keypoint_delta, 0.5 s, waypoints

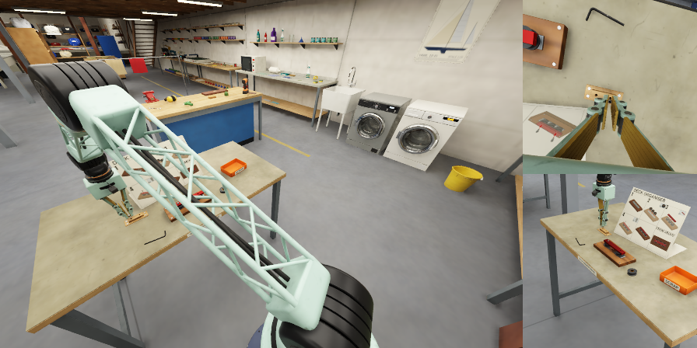R -690 708 586, 0 100 0, -68 0 -74, 8. Base. Camera 769, 0 61 79, 100 0 0

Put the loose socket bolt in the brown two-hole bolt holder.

R500519498508499510492499492 B500500500
